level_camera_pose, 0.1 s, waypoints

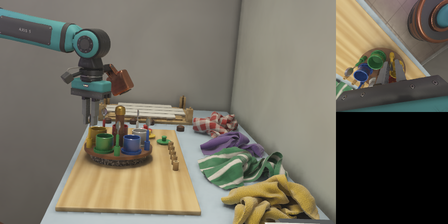R -208 298 1146, 0 100 0, -89 0 45, 17. Camera 428, 1 22 98, 100 -7 0
R448574536500600500411500545017

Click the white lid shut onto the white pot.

R450559544500600500413500549017
